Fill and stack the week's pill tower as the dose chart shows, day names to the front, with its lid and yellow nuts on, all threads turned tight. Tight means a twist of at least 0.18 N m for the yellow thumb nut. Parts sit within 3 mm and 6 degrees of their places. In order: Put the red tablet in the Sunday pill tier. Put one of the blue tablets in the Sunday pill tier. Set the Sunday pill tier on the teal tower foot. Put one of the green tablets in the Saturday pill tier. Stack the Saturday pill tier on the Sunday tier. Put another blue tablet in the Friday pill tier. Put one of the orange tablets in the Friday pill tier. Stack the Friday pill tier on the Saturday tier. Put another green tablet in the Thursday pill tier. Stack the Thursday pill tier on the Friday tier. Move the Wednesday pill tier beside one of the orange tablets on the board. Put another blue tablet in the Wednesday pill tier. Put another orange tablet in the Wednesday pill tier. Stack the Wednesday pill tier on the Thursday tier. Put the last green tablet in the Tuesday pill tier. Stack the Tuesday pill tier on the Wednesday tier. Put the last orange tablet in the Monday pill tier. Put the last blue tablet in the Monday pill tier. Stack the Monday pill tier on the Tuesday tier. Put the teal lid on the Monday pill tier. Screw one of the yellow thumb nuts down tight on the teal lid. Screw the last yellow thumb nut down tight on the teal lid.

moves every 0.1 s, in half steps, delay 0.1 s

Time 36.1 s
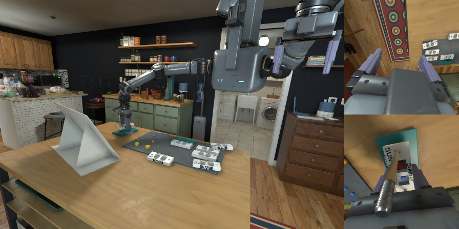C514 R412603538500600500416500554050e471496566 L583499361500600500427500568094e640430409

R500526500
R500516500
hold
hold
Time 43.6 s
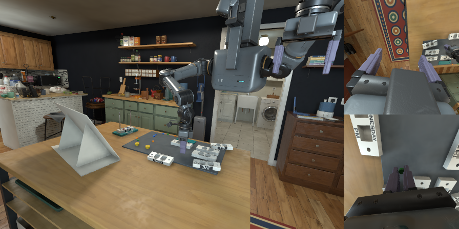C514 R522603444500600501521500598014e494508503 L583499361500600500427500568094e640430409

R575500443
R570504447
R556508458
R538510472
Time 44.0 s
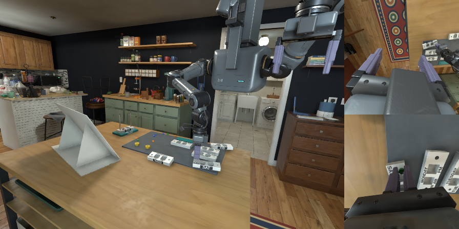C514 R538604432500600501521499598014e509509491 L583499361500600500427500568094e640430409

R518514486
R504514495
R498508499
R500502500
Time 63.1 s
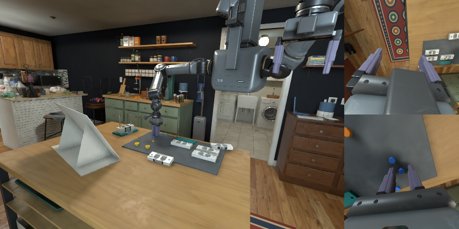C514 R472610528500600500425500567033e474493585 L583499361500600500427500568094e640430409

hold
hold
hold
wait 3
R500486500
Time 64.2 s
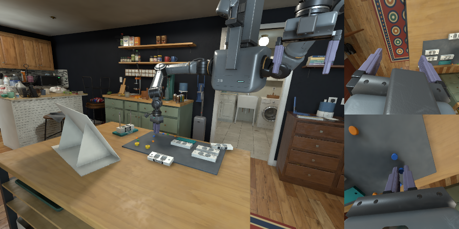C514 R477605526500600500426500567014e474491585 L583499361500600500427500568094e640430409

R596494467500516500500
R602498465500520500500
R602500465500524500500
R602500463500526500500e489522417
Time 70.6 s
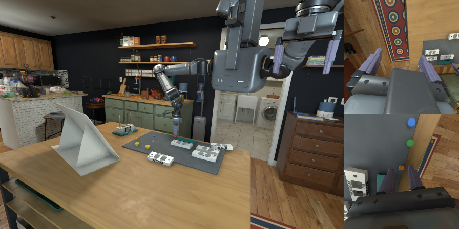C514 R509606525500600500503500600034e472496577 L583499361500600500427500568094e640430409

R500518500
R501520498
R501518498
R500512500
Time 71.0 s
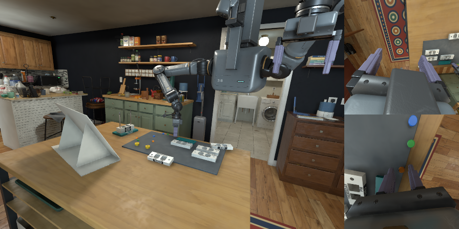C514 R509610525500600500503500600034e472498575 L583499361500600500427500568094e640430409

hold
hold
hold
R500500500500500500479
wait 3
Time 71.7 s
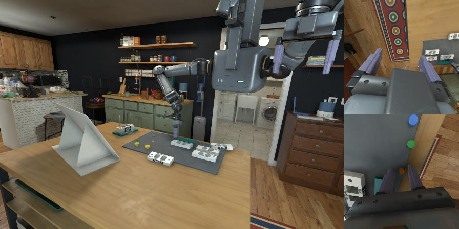C514 R509611525500600500503500600034e472498575 L583499361500600500427500568094e640430409

hold
hold
hold
hold
R500488500
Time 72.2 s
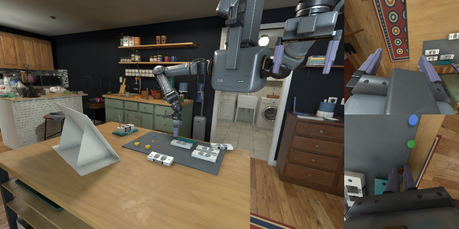C514 R509611525500600500503500600014e472498575 L583499361500600500427500568094e640430409

R504476497
R522468486
R546468474
R568480462
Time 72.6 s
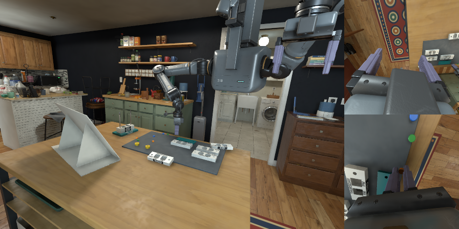C514 R514604522500600500503500600014e472497571 L583499361500600500427500568094e640430409

R580492454
R590498453
R589500450
R588502452
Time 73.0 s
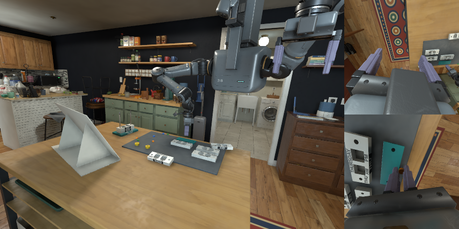C514 R532603511500600500503500600014e473504545 L583499361500600500427500568094e640430409

R588500452
R588500452e556522376
R588500452e566500370
R588500452e575494378
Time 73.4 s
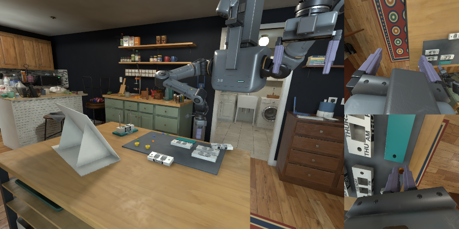C514 R552603500500600500503500600014e485509516 L583499361500600500427500568094e640430409

R588500452e581486388
R587500453e583492407
R580502454e582494422
R566506465e569490440
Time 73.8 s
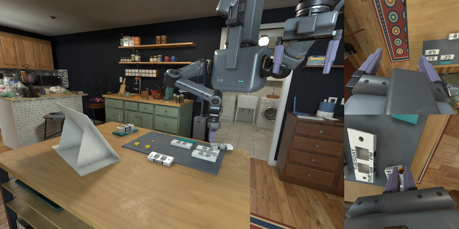C514 R571604490500600500503500600014e503507495 L583499361500600500427500568094e640430409

R546510474e552494461
R525514485
R509516495
hold
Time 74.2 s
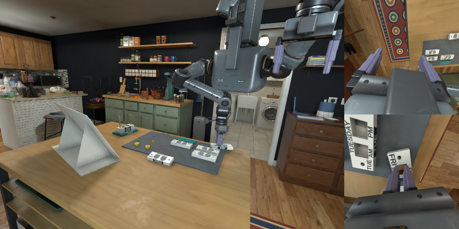C514 R577606486500600500503500600014e510507489 L583499361500600500427500568094e640430409

hold
hold
R500500500500500500540
R500500500500500500540
R500500500500500500540
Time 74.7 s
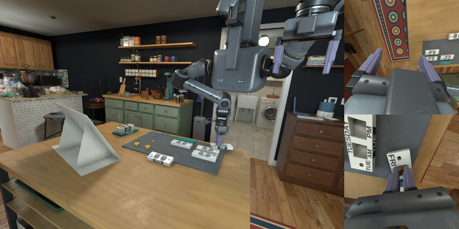C514 R577607486500600500503500600017e510508489 L583499361500600500427500568094e640430409

R500500500500500500540
R500500500500500500533
hold
hold
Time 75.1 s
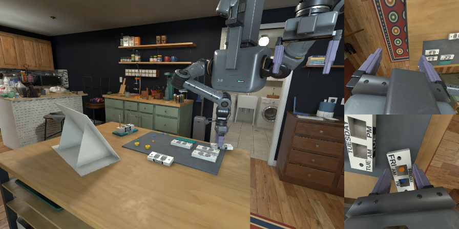C514 R577607486500600500503500600061e510508490 L583499361500600500427500568094e640430409

hold
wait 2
R500494500501500498460
R504490500500500496460
R510492498500500491460
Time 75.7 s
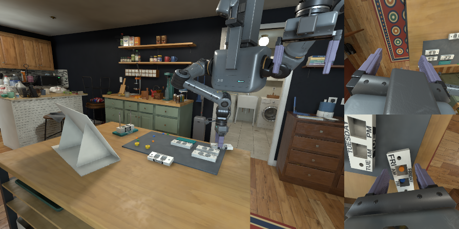C514 R577606486501600500503500600064e509507490 L583499361500600500427500568094e640430409

R519496498499500484500
R522498500500500478460
R522500500500500473460
R522500500499500470467
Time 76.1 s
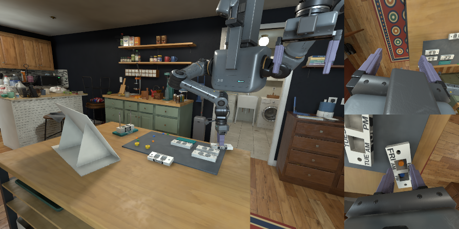C514 R581605486514599500503500600026e502509496 L583499361500600500427500568094e640430409

R522498500499500470500
R523496498501500471500
R523498498499500475500
R519500498498500481500
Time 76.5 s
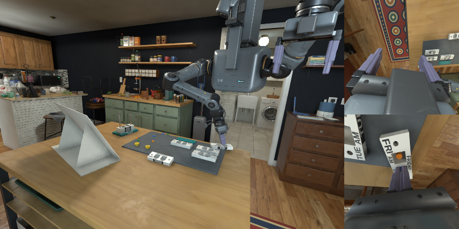C514 R587605485535594499503500600000e494513506 L583499361500600500427500568094e640430409

R516502499501500489500
R510506498501500494500
R503512499
R499514502
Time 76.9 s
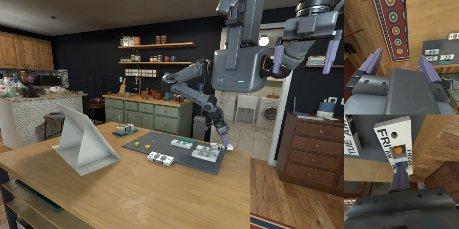C514 R589606485543590499503500600000e494516508 L583499361500600500427500568094e640430409

R501512503
R501506503
R502504505
R504504506
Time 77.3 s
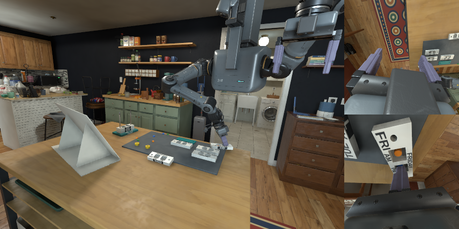C514 R589607485543590499503500600000e494517509 L583499361500600500427500568094e640430409

R505504509
hold
hold
R501498503
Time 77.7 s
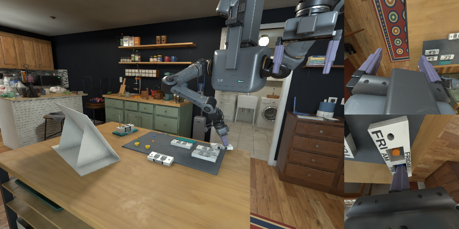C514 R590607486543590499503500600000e494517509 L583499361500600500427500568094e640430409

R501490503e501490494
R500486500e500484491
R498486499e498488495
R500492500
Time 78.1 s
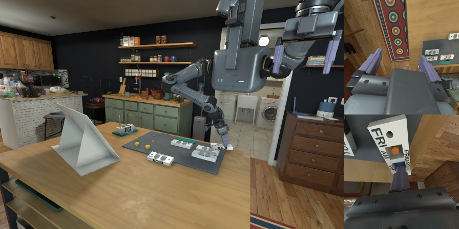C514 R590605486542591499503500600000e494515507 L583499361500600500427500568094e640430409

hold
hold
R500500500
R500500500499500502540
R496500500500500504540
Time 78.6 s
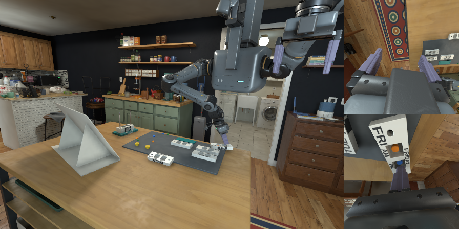C514 R590604486542591499503500600000e494515507 L583499361500600500427500568094e640430409

R491502500501500507540
R489502499501502512540
R487502498500500518540
R487502498499500524540
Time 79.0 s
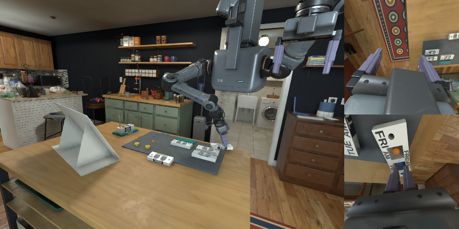C514 R588605486536593499503500600028e496513503 L583499361500600500427500568094e640430409

R485504499500500527529
R485504499501500530500
R483502498501500530500
R487500500501500525500
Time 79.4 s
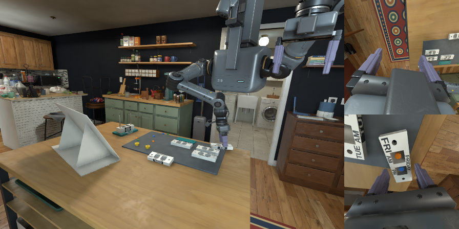C514 R585605486516599500503500600064e507510493 L583499361500600500427500568094e640430409

R485500499500500522500
R487502498499500515500
R491502500500500509500
R493510501
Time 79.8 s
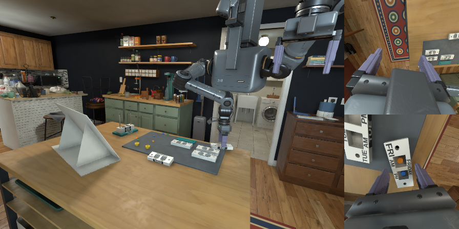C514 R582606486502600500503500600064e513509488 L583499361500600500427500568094e640430409

R500518500501500503500
R500518500
R500514500
R499508502
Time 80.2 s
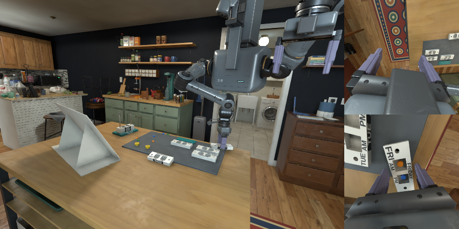C514 R581609486500600500503500600064e514511488 L583499361500600500427500568094e640430409

hold
hold
R500500500500500500476
hold
hold
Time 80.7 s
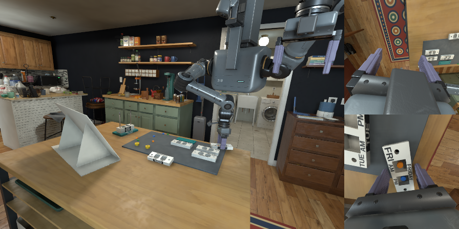C514 R581609486500600500503500600064e514511488 L583499361500600500427500568094e640430409

hold
hold
hold
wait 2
R500488500
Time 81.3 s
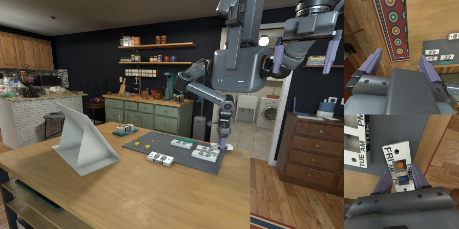C514 R581609486500600500503500600050e514511488 L583499361500600500427500568094e640430409

R496474500
R472462507500498500500
R446456514
R422462522500494500500e426454537
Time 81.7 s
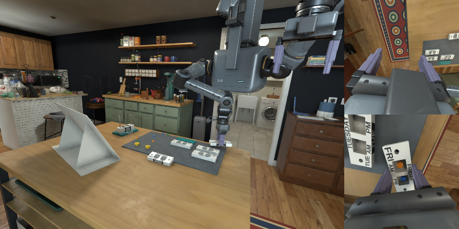C514 R575602488500600500502500600050e508505490 L583499361500600500427500568094e640430409

R411472528500488500500e416454553
R404478529500484500500e415454565
R403480531500482500500
R403478531500482500500
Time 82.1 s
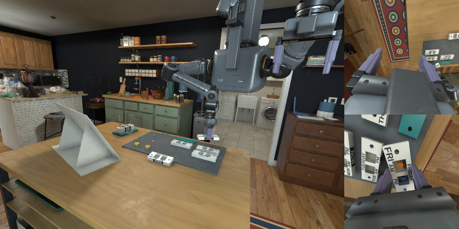C514 R555596494500600500491500600050e489495505 L583499361500600500427500568094e640430409

R403478531502482501500
R402478528500482500500
R402478528500482500500
R404478529500482500500
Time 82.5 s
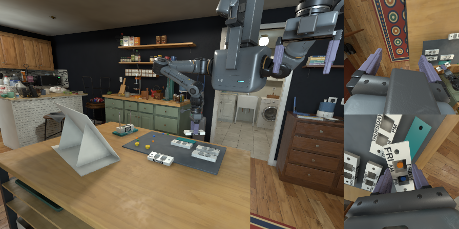C514 R533591501500600500477500597050e475486529 L583499361500600500427500568094e640430409

R404478529500480500500e463480627
R402478528502480501500e476488626
R401480530502482501500e489482615
R402480528499482502500e498474606
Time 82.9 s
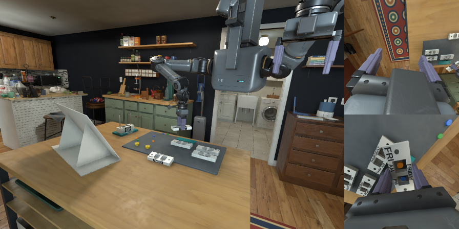C514 R511587507500600500463500593050e470481556 L583499361500600500427500568094e640430409

R403480531500480500500
R402476528500480500500e511498592
R402478528500482500500e514510585
R403478531499482502500e517506570
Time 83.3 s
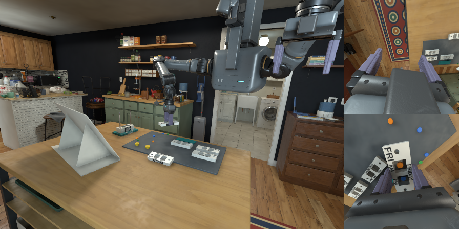C514 R490582514501600500450500587050e472480578 L583499361500600500427500568094e640430409

R401478530501480503500e514494558
R402478528502480501500
R404478529500480500500
R404478529499480502500
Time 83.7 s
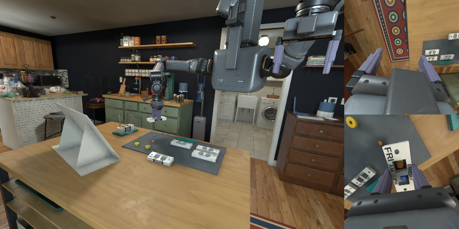C514 R468577521501600500438501578050e475480588 L583499361500600500427500568094e640430409

R403480531502482501500
R402478528502482501500
R402476528499480502500
R402478528499480502500e497488488
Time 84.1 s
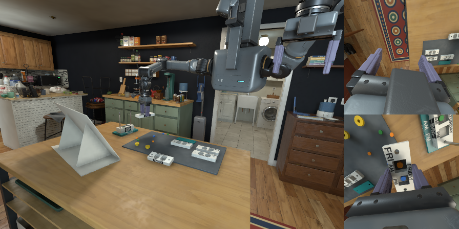C514 R447572528500600500427500569050e476479590 L583499361500600500427500568094e640430409

R404478529502482501500e494484481
R402476528502482501500e491488473
R404480529500482500500e489490463
R409482527500486500500e488490456
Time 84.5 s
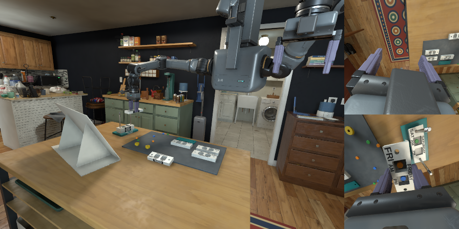C514 R425568534501600500419501558050e474476584 L583499361500600500427500568094e640430409

R420486523501490503500e489492455
R446498516
R471508508
R489508504500500500500
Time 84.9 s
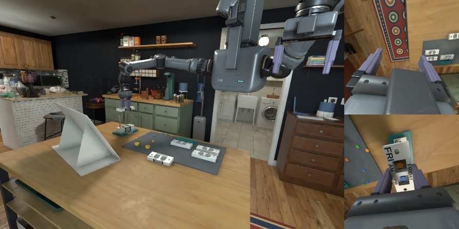C514 R413567538500600500416500554050e472476576 L583499361500600500427500568094e640430409

hold
hold
hold
R500502500
R500506500
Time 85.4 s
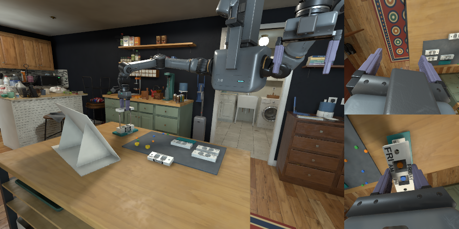C514 R412567538500600500416500554050e472476576 L583499361500600500427500568094e640430409

R502510501
R502510501
R499510502
R498510499
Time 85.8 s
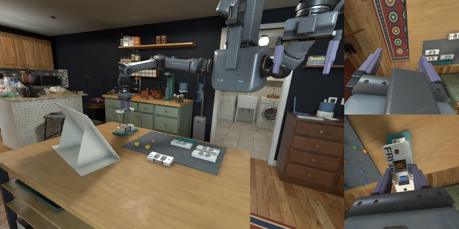C514 R412570539500600500416500554050e472477576 L583499361500600500427500568094e640430409

R500512500
R500512500
R500510500
R500510500
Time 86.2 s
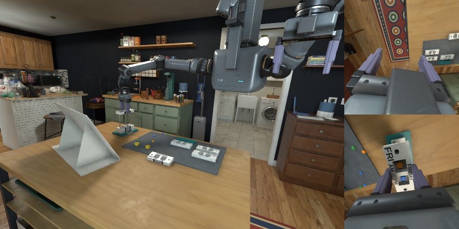C514 R412572539500600500416500554050e472478575 L583499361500600500427500568094e640430409

R500510500
R500510500
hold
hold
